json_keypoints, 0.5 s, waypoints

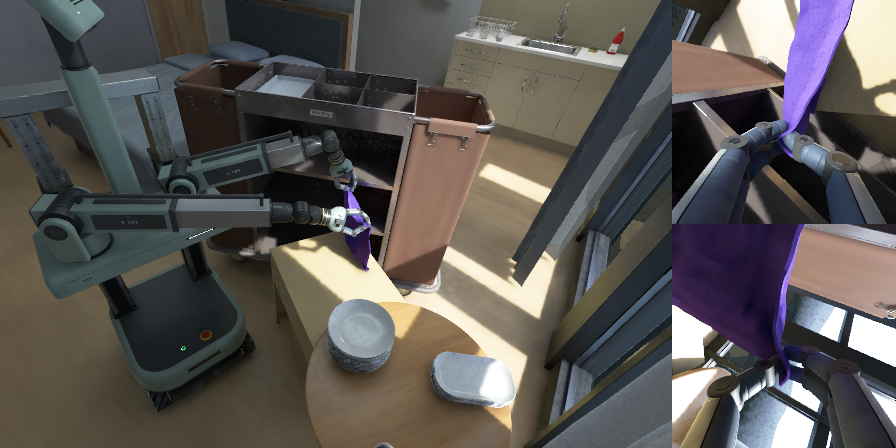R 512 619 813, 47 83 -30, -22 44 87, 0, tips 0 -6 143, 12 7 144, -12 7 143. L 306 723 819, 11 40 -91, -33 -85 -41, 0, tips 0 7 146, 12 -3 148, -12 -3 147. Camera 1126 -104 1594, -56 52 -64, 65 76 6
{"right": {"points": [455.9, 519.9, 848.8, 514.6, 615.0, 803.9, 510.2, 623.8, 821.3], "thumb": [0.0, -5.8, 143.0], "index": [11.5, 7.0, 143.7], "middle": [-11.5, 6.7, 143.3]}, "left": {"points": [293.6, 675.4, 928.0, 303.0, 714.5, 814.5, 309.6, 731.5, 822.6], "thumb": [0.0, 7.2, 145.9], "index": [11.5, -3.3, 147.7], "middle": [-11.5, -3.4, 147.4]}}

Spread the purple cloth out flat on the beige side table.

{"right": {"points": [455.0, 468.3, 849.0, 504.1, 538.2, 764.2, 502.8, 552.8, 777.8], "thumb": [0.0, 1.6, 139.8], "index": [11.5, -3.8, 138.3], "middle": [-11.5, -2.8, 139.5]}, "left": {"points": [272.5, 594.3, 888.4, 278.8, 619.0, 770.7, 285.6, 636.9, 776.6], "thumb": [0.0, -24.3, 124.8], "index": [11.5, 23.7, 131.2], "middle": [-11.5, 22.5, 131.9]}}
